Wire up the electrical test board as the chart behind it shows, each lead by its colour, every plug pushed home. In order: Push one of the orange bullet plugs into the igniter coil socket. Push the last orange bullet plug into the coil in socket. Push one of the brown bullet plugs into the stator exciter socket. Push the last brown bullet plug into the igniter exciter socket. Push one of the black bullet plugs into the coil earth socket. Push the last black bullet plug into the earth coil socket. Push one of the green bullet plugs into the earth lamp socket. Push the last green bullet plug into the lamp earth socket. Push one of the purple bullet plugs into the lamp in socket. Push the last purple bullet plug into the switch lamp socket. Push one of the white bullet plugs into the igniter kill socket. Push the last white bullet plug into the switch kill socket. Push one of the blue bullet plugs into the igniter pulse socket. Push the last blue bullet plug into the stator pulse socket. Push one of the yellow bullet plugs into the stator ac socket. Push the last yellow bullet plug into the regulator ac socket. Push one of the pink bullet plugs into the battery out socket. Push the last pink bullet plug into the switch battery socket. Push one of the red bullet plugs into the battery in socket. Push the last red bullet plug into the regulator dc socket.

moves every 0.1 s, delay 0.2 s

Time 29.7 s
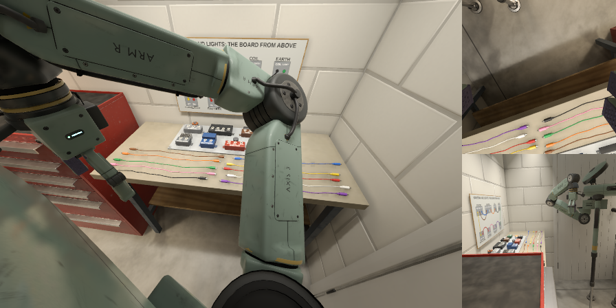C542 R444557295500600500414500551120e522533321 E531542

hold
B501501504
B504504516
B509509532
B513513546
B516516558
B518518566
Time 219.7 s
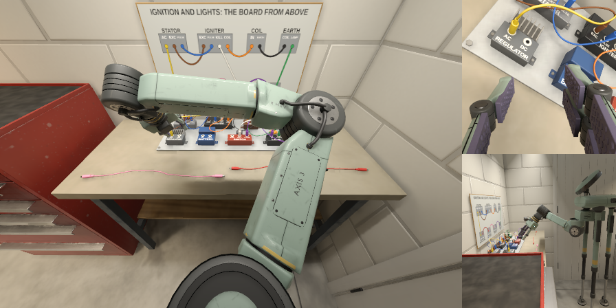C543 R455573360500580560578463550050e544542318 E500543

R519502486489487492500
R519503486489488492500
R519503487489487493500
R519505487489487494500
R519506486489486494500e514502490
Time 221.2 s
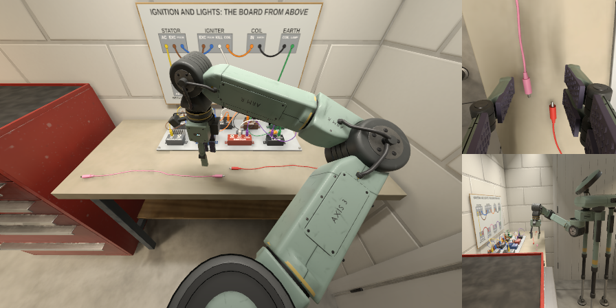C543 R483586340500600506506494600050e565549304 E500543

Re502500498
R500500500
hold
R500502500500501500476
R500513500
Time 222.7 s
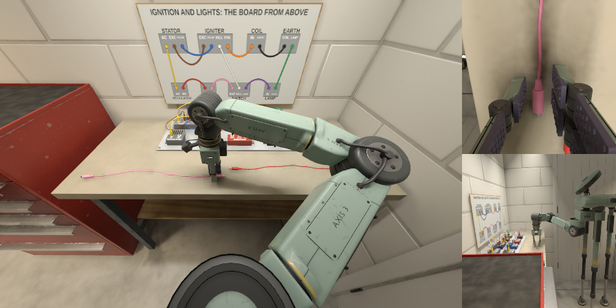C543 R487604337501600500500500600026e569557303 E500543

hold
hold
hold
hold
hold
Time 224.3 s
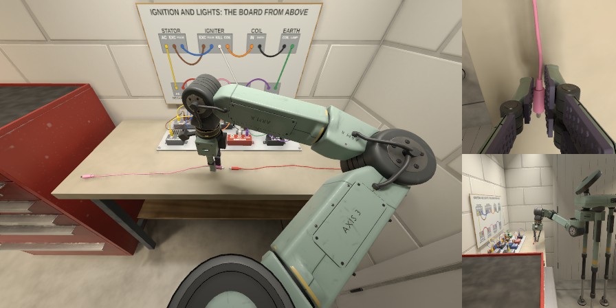C543 R486591338500599516518485597010e570547298 E500543

R498484510512514504500
R498485512512514504500e500492494
R498486514512513505500e499504503
R497487515512513506500e500508506
R497490517512513506500e499502503
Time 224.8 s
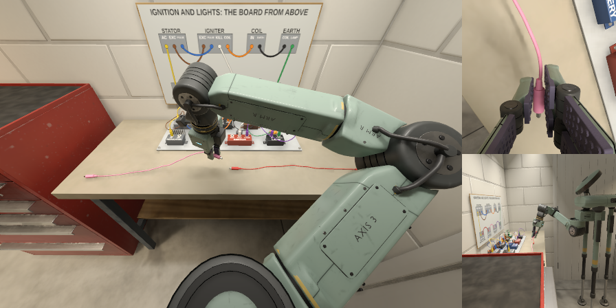C543 R486582344501593537545467583010e570543294 E500543

R497491517512513506500
R497493518512512507500
R497494519512512508500
R497495519512512509500e500513509
R496495519512511509500e499519514
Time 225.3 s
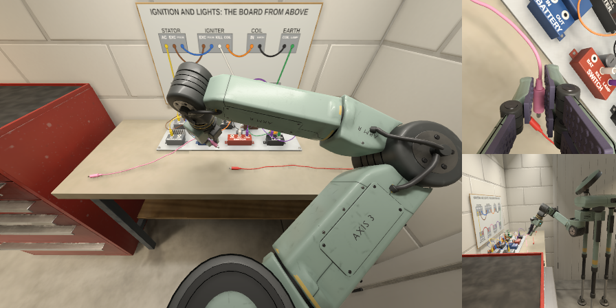C543 R484577354501582558569458559010e569542295 E500543

R496496519512511510500e499513510
R497496518512510510500
R496496519513510510500
R497496519512510510500
R496496519512509511500
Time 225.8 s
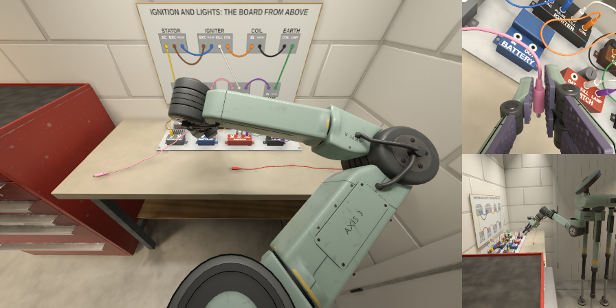C543 R482575364500569573585461536010e569548300 E500543

R497496519512508512500
R497497519512508512500
R496498519512507512500
R496500519513507513500e498511507
R497503519512507513500e499509506
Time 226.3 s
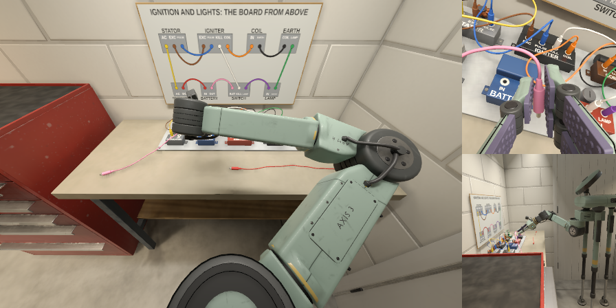C543 R480573375500549587596477513010e568553304 E500543

R498506517512506513500
R497510515511505512507
R498519514508503509500
R499526513504501505500
R499526509502500502500
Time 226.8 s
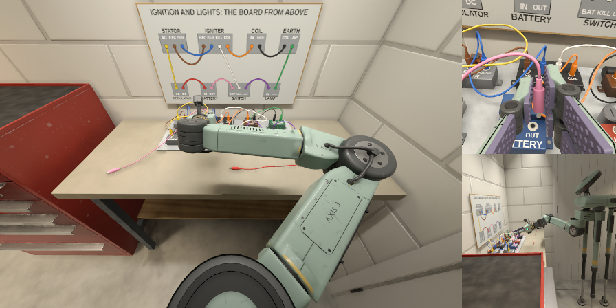C543 R478576384501532595600497500011e567563308 E500543

R500521505501500500506
R500511501
R500504500
hold
hold
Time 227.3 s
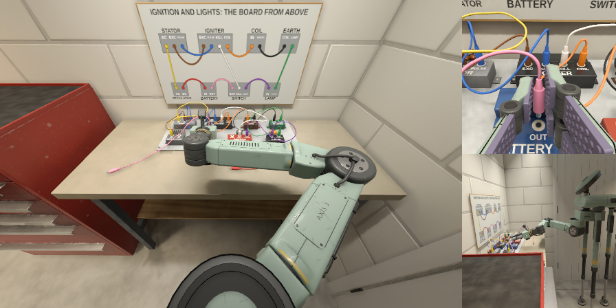C543 R478587387500529596600500500011e566569309 E500543

hold
hold
R500505500
R500510500e501503500
R500510500e500501500
R501506499499500500500
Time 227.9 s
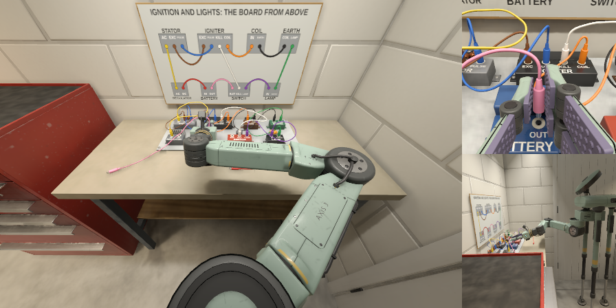C543 R478589387500529596600500500011e566570310 E500543

R501505499496500500500
R500502499493500500500
R500501496489500500500
R500501494488500500490
R500501495492500500500
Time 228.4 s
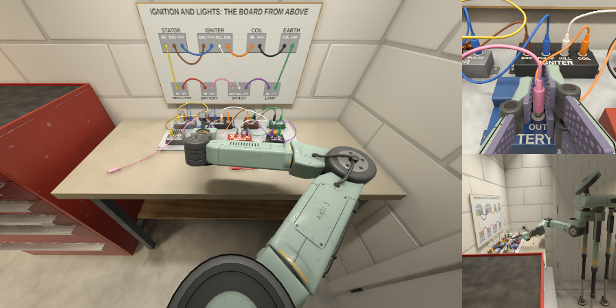C543 R478590386500537593600500500011e566568309 E500543

R499503498
R499506499
R500510499
R500512500
R500513500
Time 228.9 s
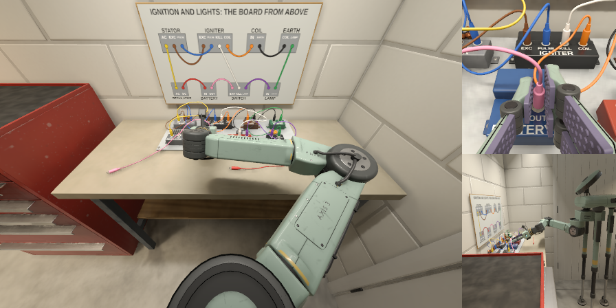C543 R478591385500542591600499500010e566568310 E500543

R500512500
hold
hold
R500506500
R500501500496500500510
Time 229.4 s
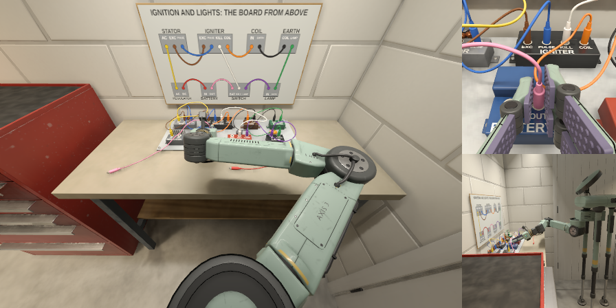C543 R478592386500541591600500500010e566569310 E500543

R500500500
hold
hold
R500497498
R499489487
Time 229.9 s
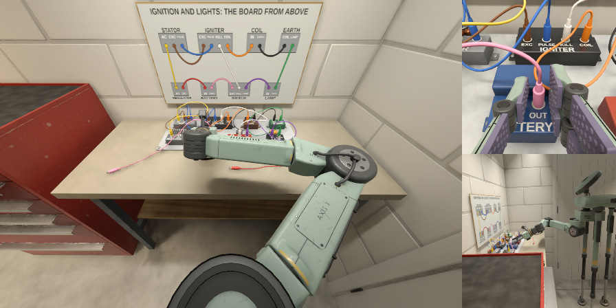C543 R478591385500544590600500500020e566568310 E500543

R498480475499501501500e501484496
R492474471494503505500
R484472474489505509529
R475475481486507511500
R469479486486508511500
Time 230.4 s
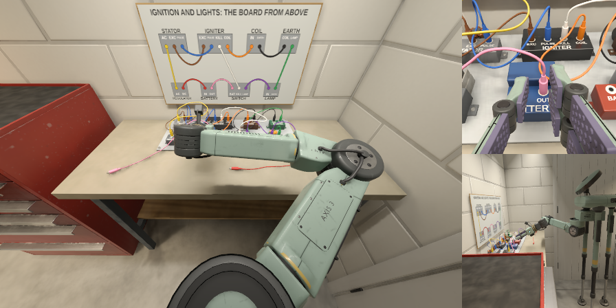C543 R474580373500553585600508495020e564562311 E500543

R464485487486508510500e462472521
R462490487486508510500e460470517
R461494487486509510500e459480518
R459498487485510509500e456491521
R461500487486510508500
